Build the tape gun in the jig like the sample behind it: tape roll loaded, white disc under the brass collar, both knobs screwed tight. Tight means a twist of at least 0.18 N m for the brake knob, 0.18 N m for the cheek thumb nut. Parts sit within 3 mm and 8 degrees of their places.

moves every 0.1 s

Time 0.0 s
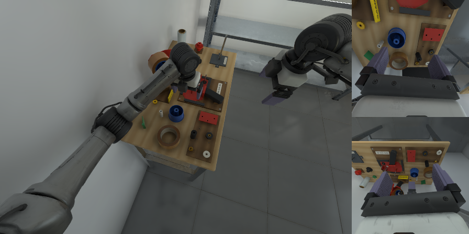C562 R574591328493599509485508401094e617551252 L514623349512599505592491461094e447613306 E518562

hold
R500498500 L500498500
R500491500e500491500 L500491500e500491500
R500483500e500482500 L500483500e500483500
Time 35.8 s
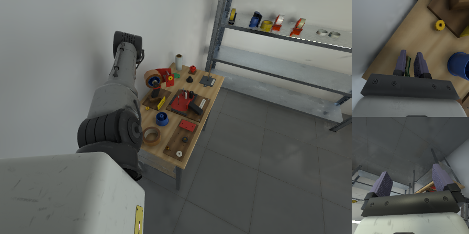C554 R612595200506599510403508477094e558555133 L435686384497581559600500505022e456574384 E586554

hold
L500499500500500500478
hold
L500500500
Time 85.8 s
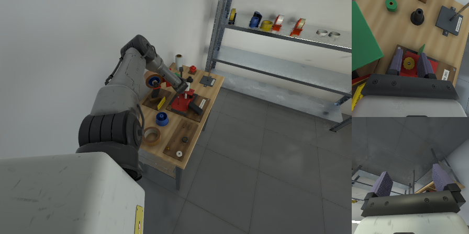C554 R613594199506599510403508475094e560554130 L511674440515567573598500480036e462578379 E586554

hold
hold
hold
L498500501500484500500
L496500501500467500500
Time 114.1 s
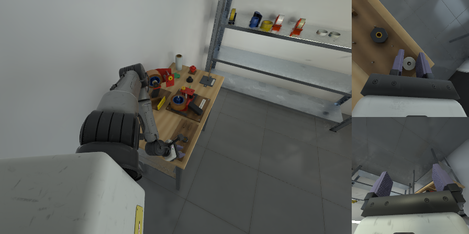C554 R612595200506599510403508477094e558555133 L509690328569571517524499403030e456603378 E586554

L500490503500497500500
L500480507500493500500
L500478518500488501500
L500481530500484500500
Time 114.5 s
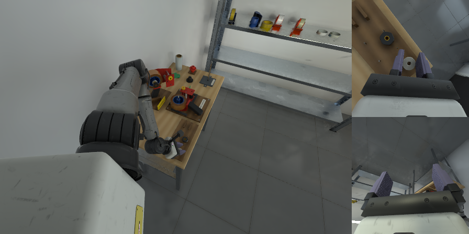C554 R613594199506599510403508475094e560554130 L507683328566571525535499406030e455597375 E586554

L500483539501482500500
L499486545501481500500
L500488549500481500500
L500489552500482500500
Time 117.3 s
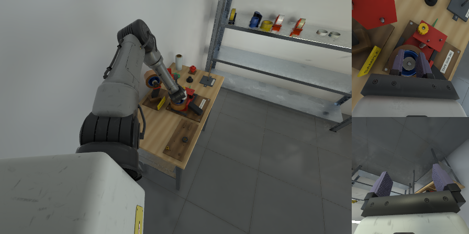C554 R613594199506599510403508475094e560554130 L502672416506571570600500492030e463565379 E586554

L500510500
L500508500
L500505500500500500512
L500503500
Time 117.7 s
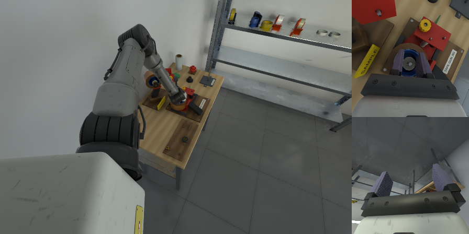C554 R612595200506599510403508477094e558555133 L505676420507571570599500490031e465570384 E586554

hold
L500501500
hold
hold
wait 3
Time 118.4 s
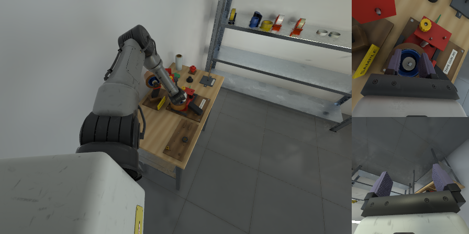C554 R613594199506599510403508475094e560554130 L502675416506571570600500492042e463570379 E586554

L497494488499495500500
L494488474496490500500
L492489462494487500500
L489494456493485500493
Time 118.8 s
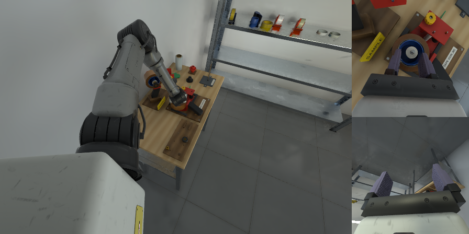C554 R612595201506599510403508477094e558555133 L503673411499574567600499502042e466566384 E586554

L488498452493483500500
L488500452493483499500
L488503452493483499500
L487505452493483498500
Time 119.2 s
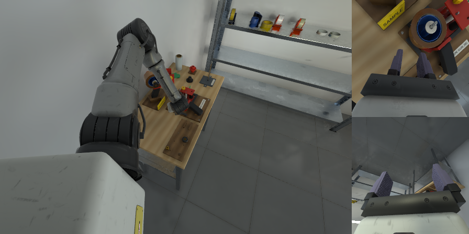C554 R613594199506599510403508475094e560554130 L496671386484581557596500528035e463565379 E586554

L488506452493483498500
L489506453494483498500
L490507453494483497500
L489508453494482497500
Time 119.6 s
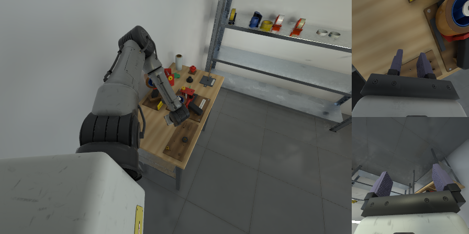C554 R613594199506599510403508475094e560554130 L491674366474586544586500551035e462572379 E586554

L489509454495482497500
L490510455496483497500
L490511455496483496500
L490511456496483496500
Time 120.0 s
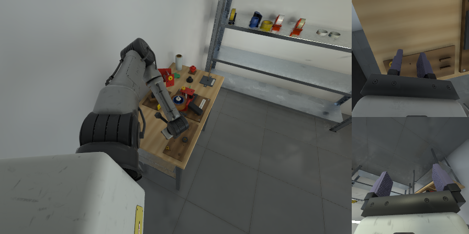C554 R613594199506599510403508475094e560554130 L487678346469590531570499572035e461582378 E586554

L492510463496486497500
L494511471497489498500
L497512484
L499512494499498499500
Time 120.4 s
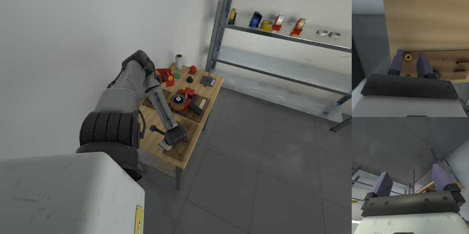C554 R613594198506599510403508475094e560554130 L484683334468592522557500582035e460592377 E586554

L500508500
L500503501500500500500
hold
hold
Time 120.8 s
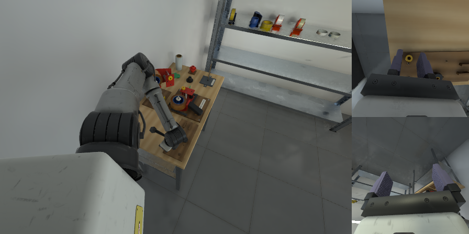C554 R613594199506599510403508475094e560554130 L484685333468592522557500582035e460594376 E586554

L501505501
L501510501
L500512500
L500512500
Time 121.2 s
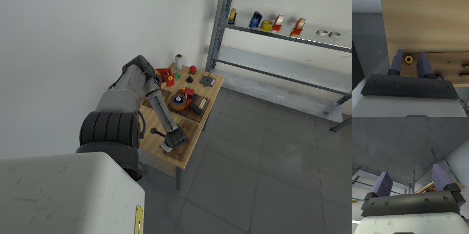C554 R612595200506599510403508477094e558555133 L486689338469592522559500581035e461598380 E586554

L500510500
L500507500
hold
hold
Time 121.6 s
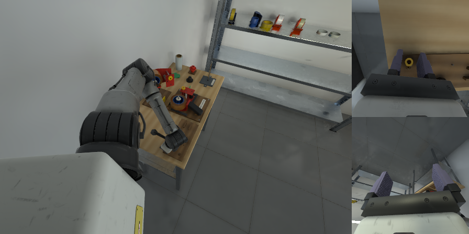C554 R612595200506599510403508477094e558555133 L486692338469592522559500581035e461600379 E586554

L500500500500500500465
hold
hold
hold
hold
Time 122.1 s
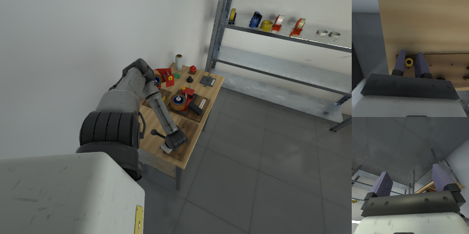C554 R612595200506599510403508477094e558555133 L486692338469592522559500581021e461600379 E586554

hold
hold
hold
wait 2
L501489503501503500500
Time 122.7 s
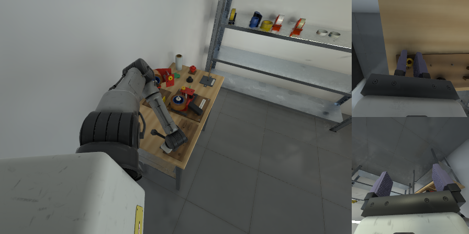C554 R612595200506599510403508477094e558555133 L486692338469592523559500581019e461600379 E586554

L501479508502507502500
L503477519503513503500
L505481529504517504500
L507484535504518504500
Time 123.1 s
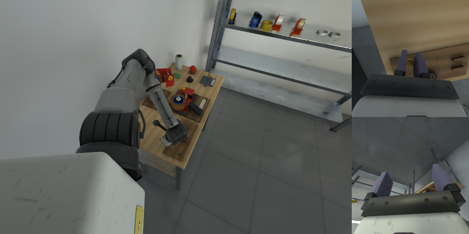C554 R612595200506599510403508477094e558555133 L488683347470590533574500567019e462591382 E586554

L508485539505518504500
L508486542505518504500
L508487543506519504500
L509488542506519503500
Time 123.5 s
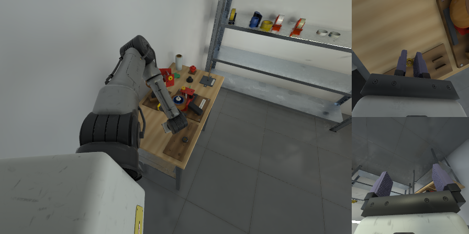C554 R613594199506599510403508475094e560554130 L489676361476585547589500546019e462578379 E586554

L509488541506518502500
L509488542506518502500
L510489541506519502500
L510490540506519501500
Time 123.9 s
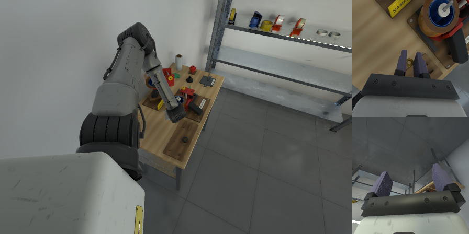C554 R613594199506599510403508475094e560554130 L493672379488580559598500520019e463568379 E586554

L510490539506518500500
L510490538506518500500
L511490538506519500500
L511491537505519500500
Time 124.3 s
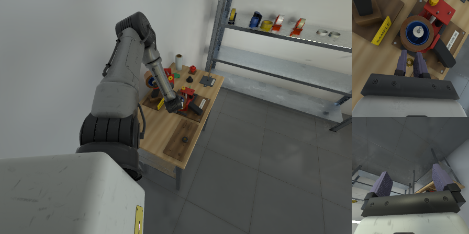C554 R612595200506599510403508477094e558555133 L500668399506574567600500491019e466561383 E586554

L511491536505518499500
L511492536506518499500
L511493534506518499500
L510495530505516498500
